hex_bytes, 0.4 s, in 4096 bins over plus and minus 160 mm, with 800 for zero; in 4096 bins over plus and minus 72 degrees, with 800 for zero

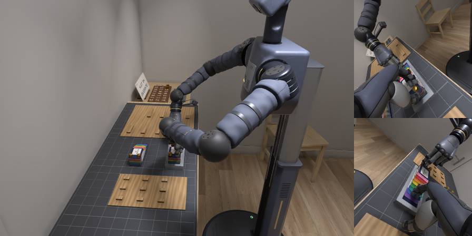R 5 749 1189, -1 100 -2, -8 -2 -100, 68, tips 15 5 124, 24 89 126, 6 88 125, -10 41 66, -22 39 59. L 9 707 993, 0 100 0, -27 0 -96, 21, tips 15 -29 124, 24 -64 126, 6 -65 125, -10 -40 66, -21 -39 59. Base. Camera 802, 0 47 88, 100 0 0

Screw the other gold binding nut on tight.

80080080080080080048A8008008008027FE7F2800800800800800800800800800800800800800800800EA87FF7A480780185F802801853806800800800800800800800800800
